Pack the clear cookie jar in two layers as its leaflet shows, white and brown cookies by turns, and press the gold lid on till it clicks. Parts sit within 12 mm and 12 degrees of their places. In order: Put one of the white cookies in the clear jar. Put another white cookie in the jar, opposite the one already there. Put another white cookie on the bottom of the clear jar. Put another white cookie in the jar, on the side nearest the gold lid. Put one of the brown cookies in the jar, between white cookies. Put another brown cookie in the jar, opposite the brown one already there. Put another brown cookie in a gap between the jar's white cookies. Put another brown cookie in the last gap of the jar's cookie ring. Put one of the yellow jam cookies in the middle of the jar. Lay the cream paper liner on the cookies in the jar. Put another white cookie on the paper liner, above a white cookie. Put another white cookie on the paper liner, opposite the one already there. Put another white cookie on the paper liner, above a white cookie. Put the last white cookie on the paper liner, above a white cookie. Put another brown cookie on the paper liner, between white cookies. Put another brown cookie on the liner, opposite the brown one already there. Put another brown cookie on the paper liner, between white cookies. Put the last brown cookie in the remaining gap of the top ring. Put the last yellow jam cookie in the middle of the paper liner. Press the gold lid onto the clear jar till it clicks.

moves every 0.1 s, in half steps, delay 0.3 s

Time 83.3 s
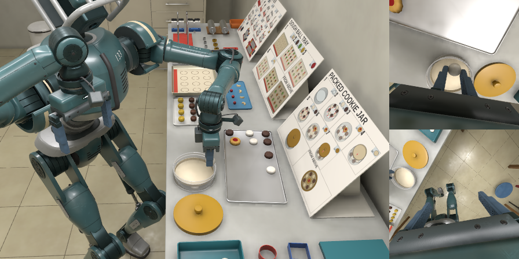C537 R443625408499600500440500420110e381599377 L515688459501600501505501400029e534638531

L496534498502498500500
L496538498
L500536500
L504530500
L506522500498500500503
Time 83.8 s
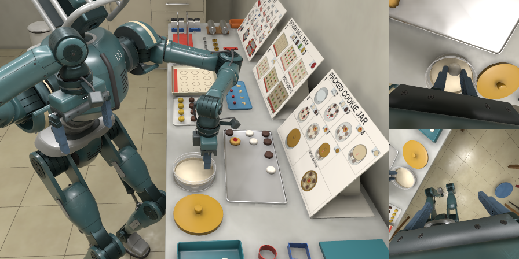C537 R443625408499600500440500420110e381599377 L515692459501600502506502400029e534641530

hold
hold
L500500500
hold
hold
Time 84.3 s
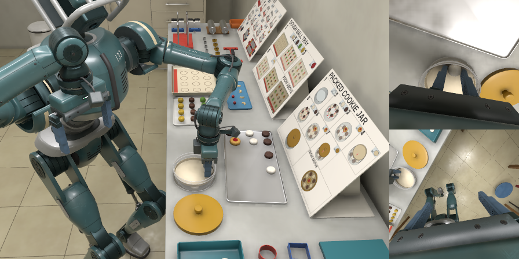C537 R443625408499600500440500420110e381599377 L516698459501600501506501400032e533643531

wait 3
L500486500
L502468500
L506444500
L514430501500500500506
L538438503
L564456505
L584478506
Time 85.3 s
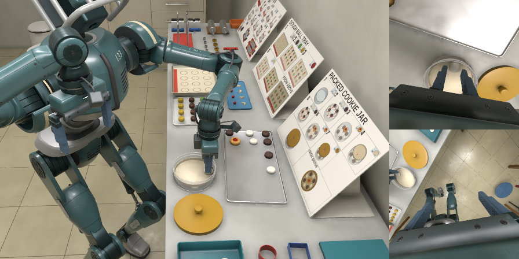C537 R443625408499600500440500420110e381599377 L516689459501600501506501400032e534638531

L596492507
L600504509
L600510509
L600518507500500500500
L598526507
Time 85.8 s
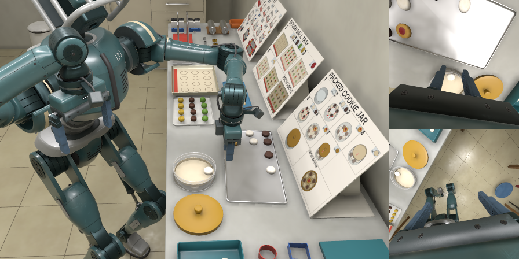C537 R443625408499600500440500420110e381599377 L537681461500600501506501400038e535634535

L590538507
L578544506
L554538504
L530528502
L512516501
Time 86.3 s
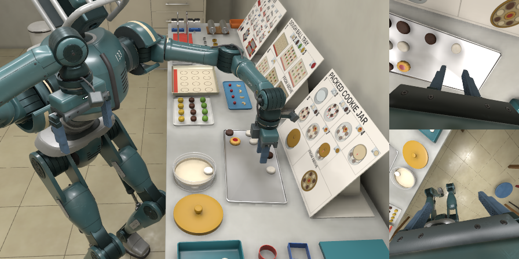C537 R443625408499600500440500420110e381599377 L563688463499600501506501400038e534636531

hold
L500500498
hold
L500502500
L500510500
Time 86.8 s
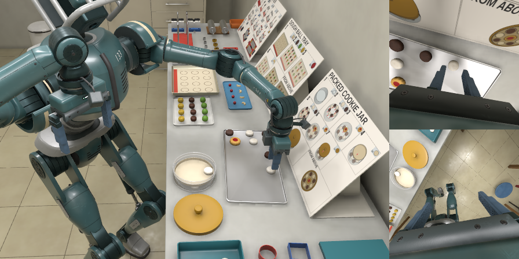C537 R443625408499600500440500420110e381599377 L569693464500600501506501400038e534638530

L502518502
L502528502
L500536502498502500500
L500530500
L500520500500500500500
hold
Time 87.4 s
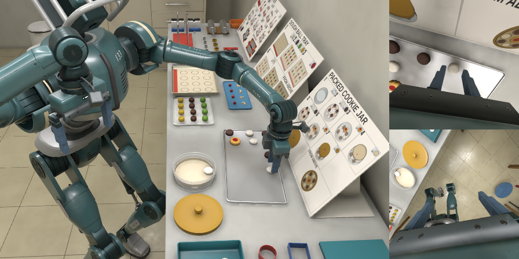C537 R443625408499600500440500420110e381599377 L569699464500600500505500400038e534640530

hold
L502500500500500500490
hold
L500500500
hold
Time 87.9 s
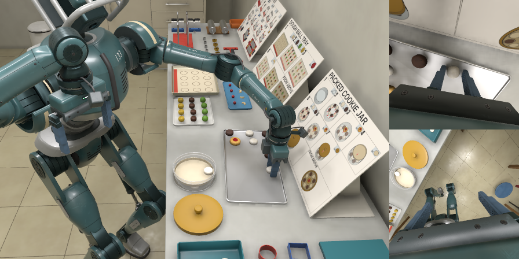C537 R443625408499600500440500420110e381599377 L569702464500600501505501400038e533641530

L500500502500500500497
hold
L500500500500500500496
L500500498500500500508
hold
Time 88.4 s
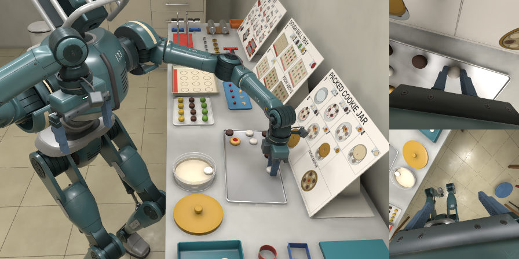C537 R443625408499600500440500420110e381599377 L569702464500600500505500400029e534641530

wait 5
L500500502
L498500502
hold
hold
hold
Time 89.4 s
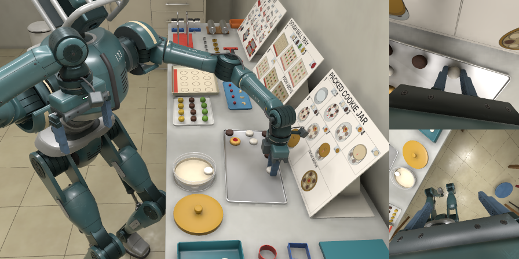C537 R443625408499600500440500420110e381599377 L569702464500600500505500400029e534641530

L500484500
L498468500
L482448499
L460436497
L434442495
L414458494
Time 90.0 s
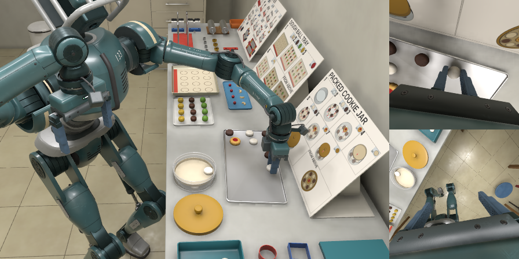C537 R443625408499600500440500420110e381599377 L568697464500600500505500400029e534639531

L402472493
L398478493
L398484493
L396488492
L396492490
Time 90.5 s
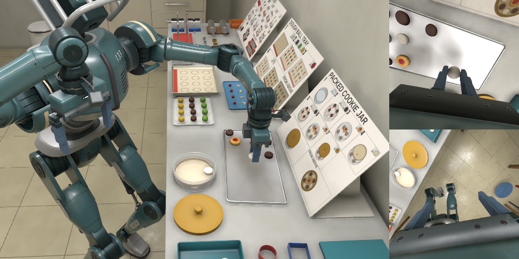C537 R443625408499600500440500420110e381599377 L547685463501600500505500400029e535635536

L396494490
L396498492
L396504492
L402516493
L412526494
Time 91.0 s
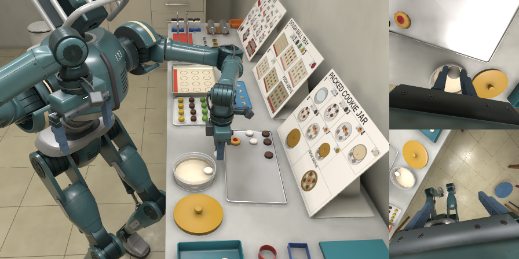C537 R443625408499600500440500420110e381599377 L518682460501600500505500400029e534636531

L436528493
L462522495
L484512499
hold
hold
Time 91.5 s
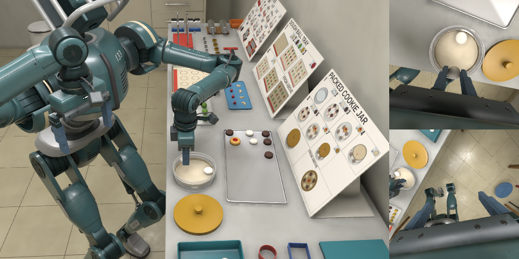C537 R443625408499600500440500420110e381599377 L496687458500600501505501400029e532640522

hold
L500516500
L500532500
L500540500
L500536500
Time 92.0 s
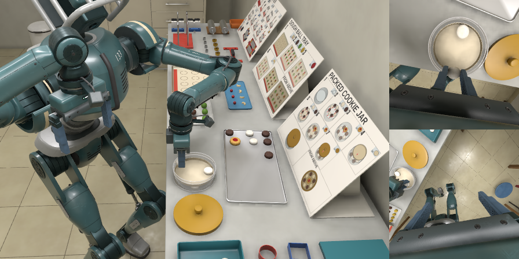C537 R443625408499600500440500420110e381599377 L495689458500600500505500400029e532641522

L496528500
L494522500500500498510
L494510500500500498504
L498502500500500500500
hold
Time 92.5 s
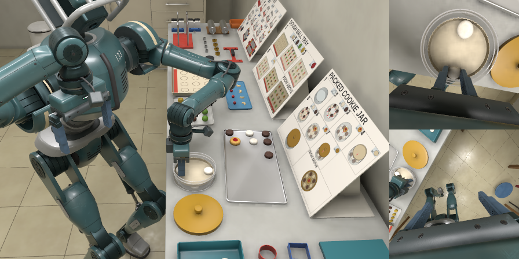C537 R443625408499600500440500420110e381599377 L494698458501600501505501400032e531646522

hold
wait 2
L500482500
L502462500500498500500
L510442505500494500500
L521430514500488500505
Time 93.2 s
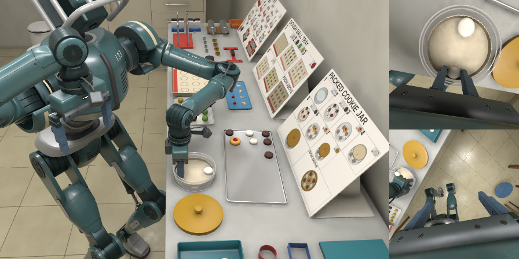C537 R443625408499600500440500420110e381599377 L494698458501600501505501400033e531645522

L548438532500482500500
L573458547500476500500
L586480558500472500500
L590494561502470500500
L594502561502468500500
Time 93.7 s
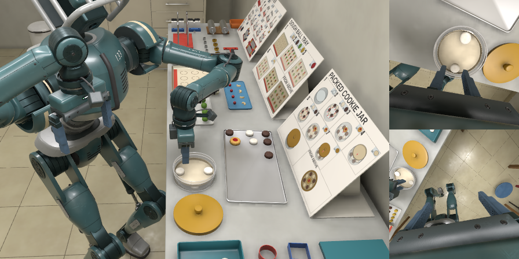C537 R443625407499600500440500420110e381599377 L502682463501600500516500401038e534637532

L594506561500466500500
L594510563500466500500e490488579
L594512563500466500500
L592516561500468498500
L590524559500468498500
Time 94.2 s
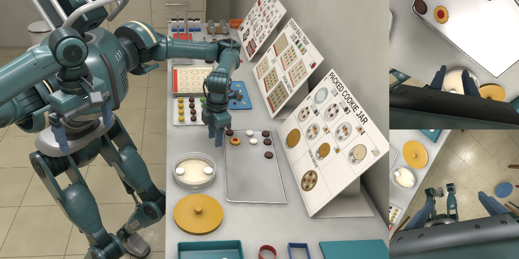C537 R443625408499600500440500420110e381599377 L527682480500600501545501411038e533635556

L586534556500470500500
L578540552500474500500
L555536538500482498500
L534528523500490498500
L517516509
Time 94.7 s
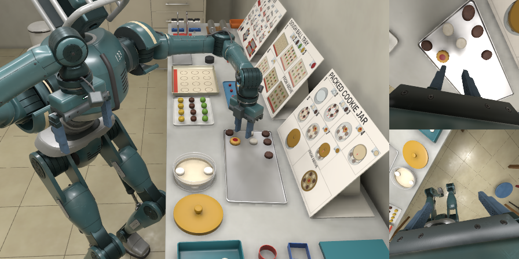C537 R443625408499600500440500420110e381599377 L551688496499600500569501428038e530636569

L506504502500498500500
L500500500
hold
hold
L500508500
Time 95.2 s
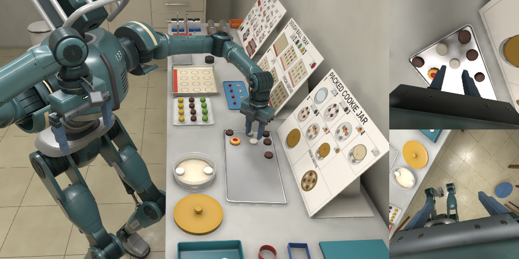C537 R443625408499600500440500420110e381599377 L558693501500600500574500433038e529637570

L500518500
L500530500502500498500
L500536500
L500528500500500500500
L500518500
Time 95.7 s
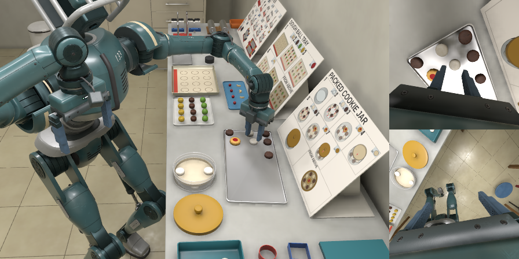C537 R443625408499600500440500420110e381599377 L558697501500600501574500433038e529638569

L500510500
hold
hold
L500500500500500500490
hold
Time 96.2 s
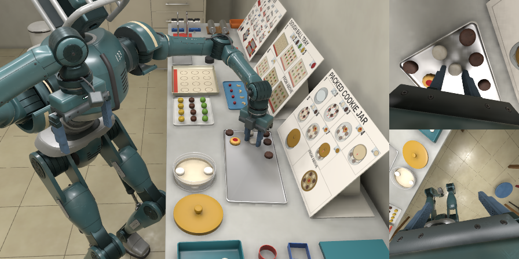C537 R443625408499600500440500420110e381599377 L558702501500600501574500433038e529640569

hold
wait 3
L500484500
L498466498500498500500
L483444489500490500500
L463432479500480500500
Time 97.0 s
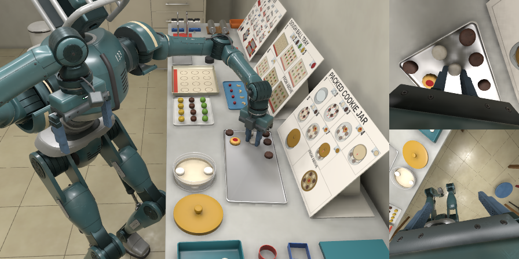C537 R443625408499600500440500420110e381599377 L558702501500600501574500433029e529640569

L444436466500472500500
L429448455500468500500
L422462446500464500500e513492461
L418474442500464500500e516490451
L418486440500464500500e516496443
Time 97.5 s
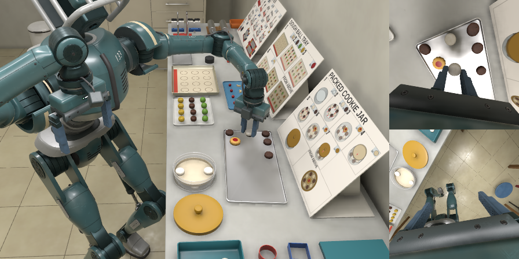C537 R443625408499600500440500420110e381599377 L549686495501600501585500447029e531636566

L418494440500462500500e513510433
L416502444500464502500e509514432
L411512449500466502500e507512436
L409524457500466500500
L416528466498470500500
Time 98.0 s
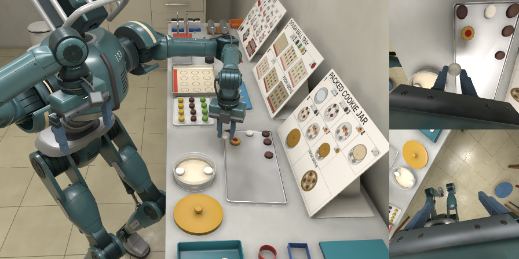C537 R443624408499600500440500420110e381598377 L526681479501600501598499478029e534636550

L437526477498480500500
L465520485500488500500
L482512493500494502500
hold
hold
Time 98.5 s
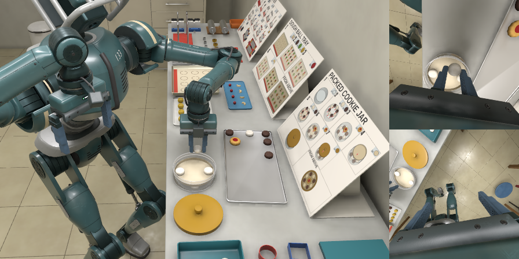C537 R443625408499600500440500420110e381599377 L506687469501600501600499503029e534641537

L502500500
L502502500
L502516498
L502530496
L500538496
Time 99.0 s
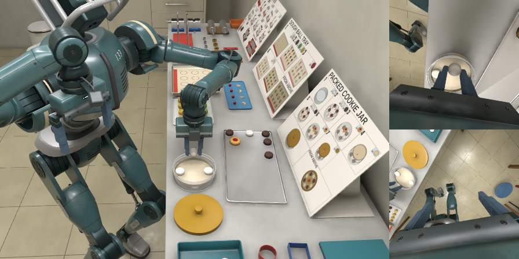C537 R443625408499600500440500420110e381599377 L505688469500600500600500505029e534642537

L500536498
L500530504
L500520506500498500503
L500510504
L500504502500500500500
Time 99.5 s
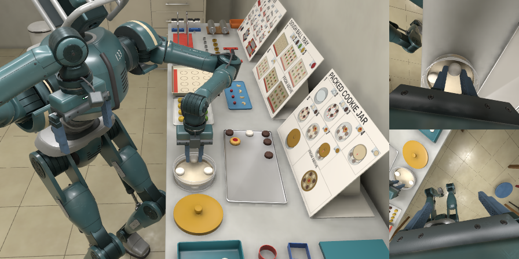C537 R443625408499600500440500420110e381599377 L505696468500600501600500505029e533646537

hold
hold
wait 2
L500484500
L500466502
L506444504
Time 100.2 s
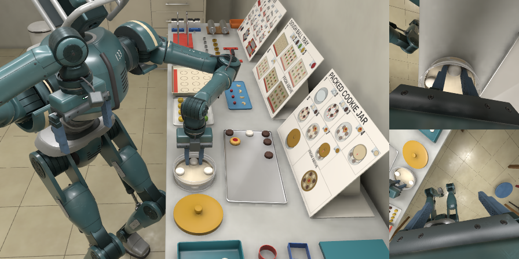C537 R443625408499600500440500420110e381599377 L505698469500600501600500505032e533646538

L515428511500502500506
L534436529500504500500
L555456546500504500500
L570476559500504500500
L575490566500506500500
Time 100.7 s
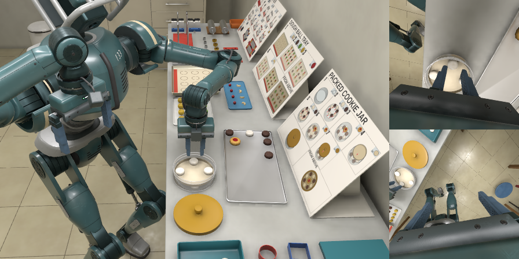C537 R443625408499600500440500420110e381599377 L507685471500600500600500504038e534639541

L579500568502506500500
L579506568502506500500
L577510568500506500500
L577514568500506500500
L579518568
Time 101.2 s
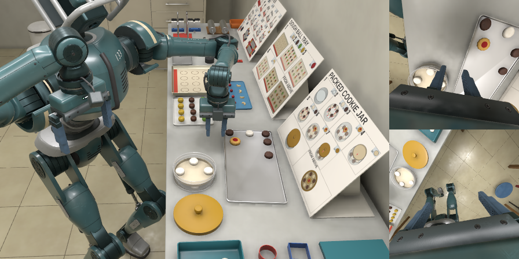C537 R443625408499600500440500420110e381599377 L527681488500600500600500499038e531636564

L577524566500504498500
L572534561500506498500
L564542555
L545536537500504500500
L526526524
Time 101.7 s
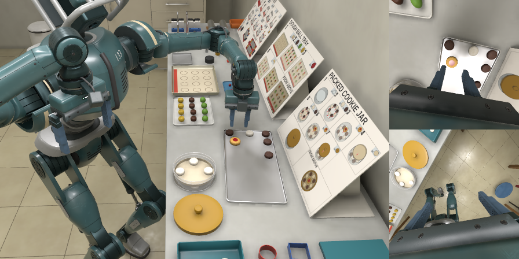C537 R443625408499600500440500420110e381599377 L548686507500600500600500494038e525635579

L511514511
hold
hold
hold
hold
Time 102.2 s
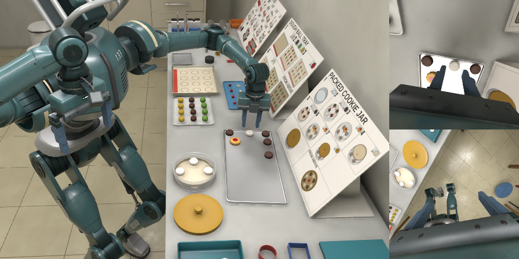C537 R443625408499600500440500420110e381599377 L557693515500600500600500492038e523636581

L500508500
L502518500
L502528500
L500532500e502500496
L500528502
L502516500
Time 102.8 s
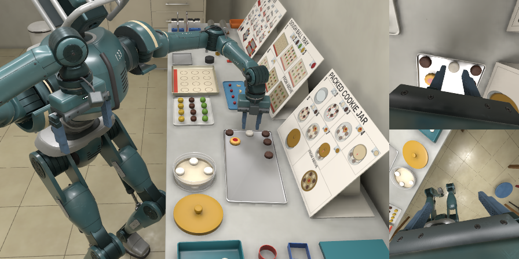C537 R443625408499600500440500420110e381599377 L557697515500600500600500492038e523637581

L500508500
hold
hold
L500500500500500500490
hold
